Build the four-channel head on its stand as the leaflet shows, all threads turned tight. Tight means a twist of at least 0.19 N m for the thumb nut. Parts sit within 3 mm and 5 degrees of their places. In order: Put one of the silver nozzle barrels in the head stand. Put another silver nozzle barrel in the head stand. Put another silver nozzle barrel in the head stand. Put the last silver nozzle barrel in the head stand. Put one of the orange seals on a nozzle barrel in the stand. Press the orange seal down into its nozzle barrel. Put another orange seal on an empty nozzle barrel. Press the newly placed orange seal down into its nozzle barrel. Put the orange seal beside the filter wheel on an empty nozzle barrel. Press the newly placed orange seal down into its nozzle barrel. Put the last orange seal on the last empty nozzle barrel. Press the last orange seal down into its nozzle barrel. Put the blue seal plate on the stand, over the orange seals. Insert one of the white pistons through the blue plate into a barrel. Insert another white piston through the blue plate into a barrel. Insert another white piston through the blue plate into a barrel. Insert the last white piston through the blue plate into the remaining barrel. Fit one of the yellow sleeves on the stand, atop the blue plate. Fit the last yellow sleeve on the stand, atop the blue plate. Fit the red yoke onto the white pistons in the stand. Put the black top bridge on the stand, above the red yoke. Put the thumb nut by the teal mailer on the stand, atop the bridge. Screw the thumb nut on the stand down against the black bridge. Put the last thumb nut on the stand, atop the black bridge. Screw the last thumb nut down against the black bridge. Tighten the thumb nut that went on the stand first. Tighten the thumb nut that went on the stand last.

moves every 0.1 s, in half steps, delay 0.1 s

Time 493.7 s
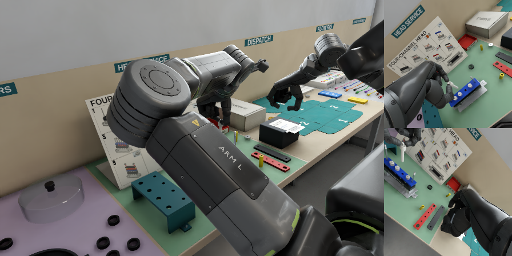C524 R571581459500600500423500564013t517527606i518567608m506543574r490540566l479539559e660568449 L519582435508600504549500413003t518467607i519442608m507456566r490458559l479459553e483529342

L512544501
L502524497503498500500e504502508
L501514496
L500508497
L500508497
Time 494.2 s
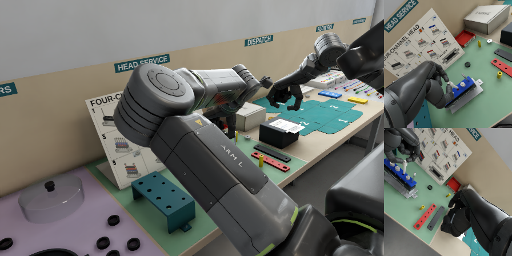C524 R571581459500600500423500564013t517527606i518567608m506543574r490540566l479539559e660568449 L521592436507600505550500414003t518467607i519442608m507456566r490458559l479459553e485532347

L497506498
hold
L500498497
hold
hold
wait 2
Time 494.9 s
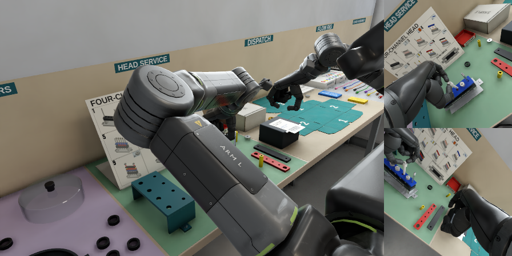C524 R571581459500600500423500564013t517527606i518567608m506543574r490540566l479539559e660568449 L521593436507600505550500414003t518467607i519442608m507456566r490458559l479459553e485532347

L496498495497500498500
L493500493494500498500
hold
L496500495498500499500
L500500497
L500500497
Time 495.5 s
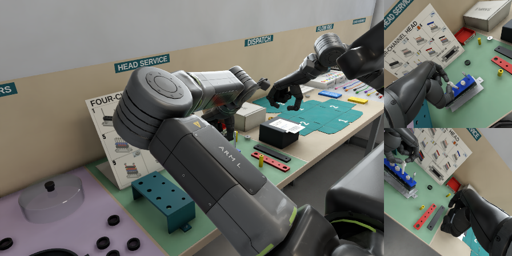C524 R571581459500600500423500564013t517527606i518567608m506543574r490540566l479539559e660568449 L520593435508600502550497414003t518467607i519442608m507456566r490458559l479459553e484533347

L500502497
L500504497
L501506496
L501506496
Lt499498499m500500501r500500501l500501501
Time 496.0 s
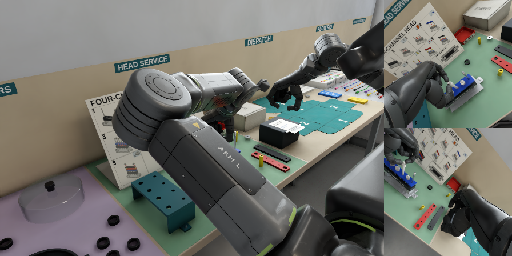C524 R571581459500600500423500564013t517527606i518567608m506543574r490540566l479539559e660568449 L520595436509600502550497414003t518467606i519442608m507456566r490458559l479459553e484533347

Li500504498r500501500
Lt499497498i500505498m500499499r500500499l500500499
Lt500496498m500499498r500499498
Li501506498m500499497r500499498
Lt500495497i501507497r500499498l500499499
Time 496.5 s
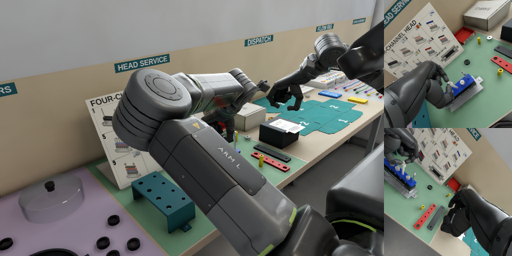C524 R571581459500600500423500564013t517527606i518567607m506543574r490540566l479539559e660568449 L520595435509600502550497414003t518467606i518442608m507455565r490458558l478459553e484534347

Ll500499499
Lm500500499
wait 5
L500502497t501490495i502511495m500500501
Lt502484491i504516490
L500504497t502482490i504518489
L500508497t502481489i504519488
L500510497m500500499
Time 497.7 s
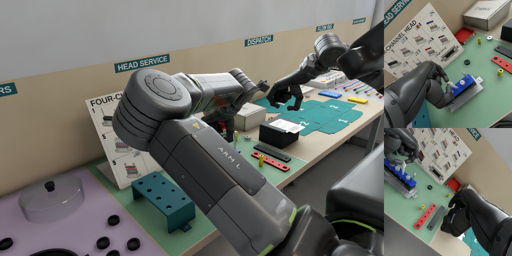C524 R571581459500600500423500564013t517527606i518567608m506543574r490540566l479539559e660568449 L520595436509600502550498413003t518467606i518442608m507455564r490457556l478458551e484534347

L500512497
L500512497
hold
hold
L499504494t501490495i502510495
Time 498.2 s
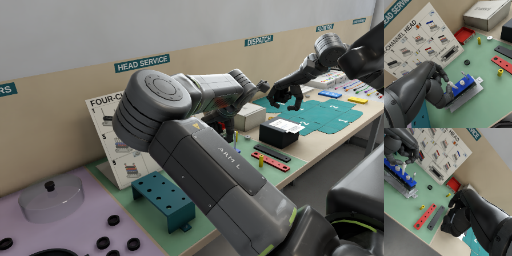C524 R571581459500600500423500564013t517527606i518567608m506543574r490540566l479539559e660568449 L520595436509600503550498414003t518467606i519442608m507455563r490457556l478458551e484534348

L499500494t500500501i500501500
L501498496t500501500i500499500
Lt500502500i500498500
L501494496t500503500i500497500
L500488497i499497500
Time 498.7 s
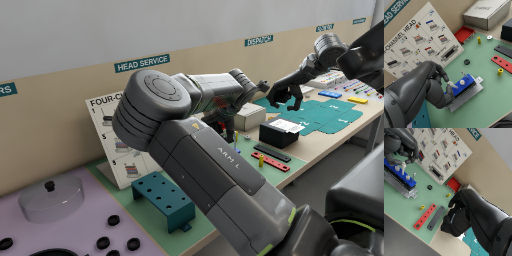C524 R571581459500600500423500564013t517527606i518567608m506543574r490540566l479539559e660568449 L520595435509600502550497414005t518468606i519441608m507455563r490457556l478458551e484534348

Lt500501500i499497500m500500502r500501501l500501501
Lt499499500m500501506r500502504l500500503
Lm500502507r500501504l501502505
Lt500499500m500501507r500503504l501501503
Lm500500506r500501505l501502504
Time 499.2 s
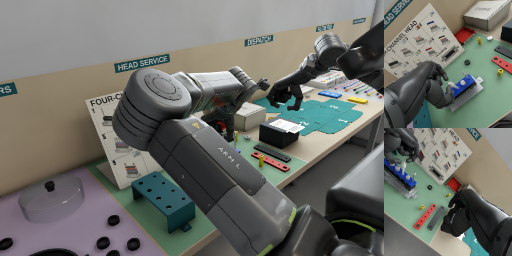C524 R571581459500600500423500564013t517527606i518567608m506543574r490540566l479539559e660568449 L520594436509600502550497414007t517469607i518438608m507457569r490459560l478460555e484533347

Lt500495500i500505500r500500505l501501504
Li501505500r500499504
Li501505500l500500502
Li501506500
Lt500499500i500505500
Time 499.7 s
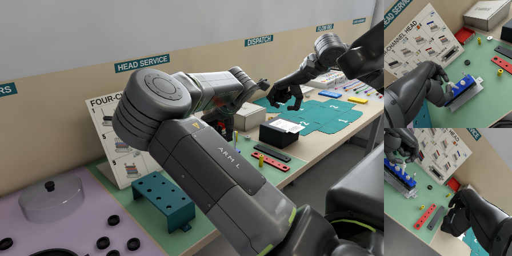C524 R571581459500600500423500564013t517527606i518567608m506543574r490540566l479539559e660568449 L520594436509600502550497414000t517464607i519443608m507456574r490460566l479461560e484533347

Lt500499500i500505500
Lt500498500i500504499
Lt500502499i500501499
Lt501497497i501504497m500500499r500500499l500500499
Lm500500498r500500498l500500498
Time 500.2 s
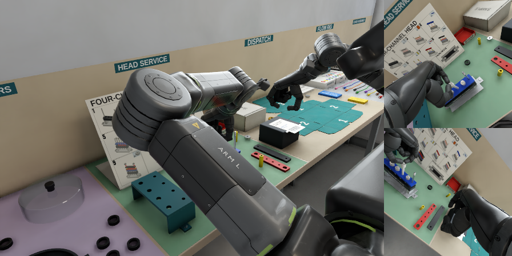C524 R571581459500600500423500564013t517527606i518567608m506543574r490540566l479539559e660568449 L520594436509600502550497414000t517464606i519447608m507456574r490460566l479461560e484533347

Li501504498
Lt501496499i501505498m500500498r500500498l501500498
Lt501495498r500499498
Lt500494498i501506497m500500498l500499498
L500500497t500493497i501507496r500499498
L500504497
L500510497t501492496i502508495m500500499
L501520496
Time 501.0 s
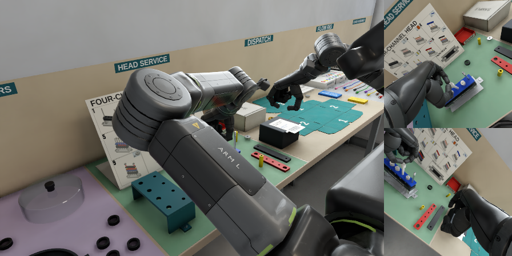C524 R571581459500600500423500564013t517527606i518567608m506543574r490540566l479539559e660568449 L520594436509600502550497414000t517464606i519448608m507456570r490459562l478460556e484533347

L498530496t502490495i502509495m500500498r500500499l501500499
L498536496e500508507
L498546496
L501550496t502489495i502510495m500500499r500500499l500500499
L501550496t502488494
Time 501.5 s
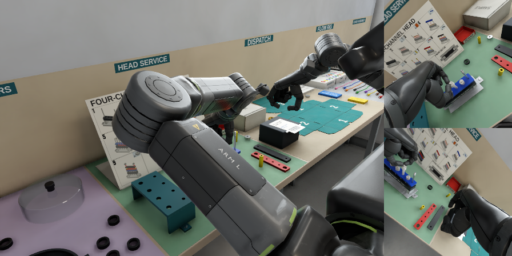C524 R571581459500600500423500564013t517527606i518567608m506543574r490540566l479539559e660568449 L520598436509600503550498414000t517464606i519449607m507456568r490459561l479460555e483535348

L501550496
L501550496t502487494i503512494m500500499r499499499l500499499
L502548497
L503540495t503486493i503512493m500500498r500499498
L503530495
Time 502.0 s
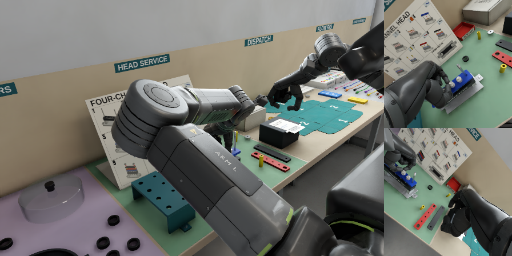C524 R571581459500600500423500564013t517527606i518567608m506543574r490540566l479539559e660568449 L520605436509600503550498414000t516463605i519449607m507456567r490458559l478459554e482538350

Lt503487493i502511493l500500499
hold
Lt504486493i503512493m500499499
Lr499500499
L506522495t504486493i503513492l501500499
L506524495t504485492i503514492m500500499
Li503514491r500499499
Lt504484491l500499499
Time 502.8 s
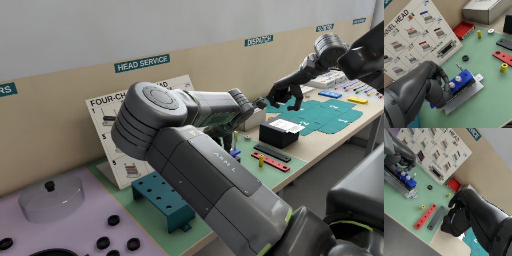C524 R571581459500600500423500564013t517527606i518567608m506543574r490540566l479539559e660568449 L519607436509600504550499414000t516461604i520451605m507455564r490458557l479459552e482539350

Lr500499499
Lm500500499
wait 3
R513498509 L506512495t504486493i503512493m499500501
R528498522 L506500495t502496498i500500498m499501505r500502504l500500502
R549498539 L506498495t502506502i498487502m499501509r500504505l501501504
R565498550 L506496495t501513502i497483502m500501506r500502505l501502505
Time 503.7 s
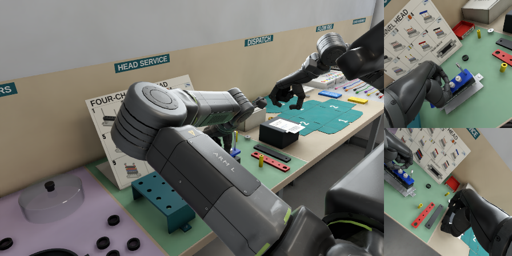C524 R575581462500600500423500564013t517527606i518567608m506543574r490540566l479539559e663568448 L519607436509600502550497414000t516460604i520450605m506456566r490458558l478458552e482539350

R578498559 L505478496t501514503i497484503e506484495
R580498563 L506456499t502512502i499491501m500500502r500500502
R577498561 L509426504502502501500t501504501i500497500m500500504r500500502l500500502
R569498555 L520410509500506500500r500500502
R555498543 L546412522500508500500t500499500r500500502l500500502e540468516
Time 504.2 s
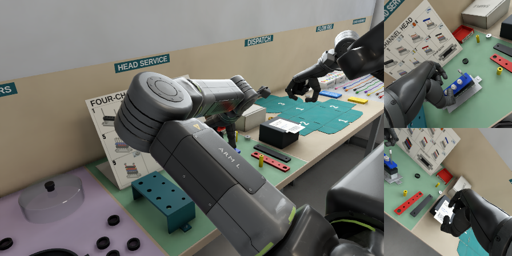C524 R593581477500600499423500564013t517527606i518567608m506543574r490540566l479539559e675572440 L522597436509600502549498413016t518475607i517432608m506457573r490460563l479460557e484535349

R538498529 L570432536502510501500r500500502e557474537
R520500514 L589470547502512501500r500500502e566490556
L595504552502512501500l500501501e565510565
L590540549502512501500e557534572
L582562543503510500500e539566574
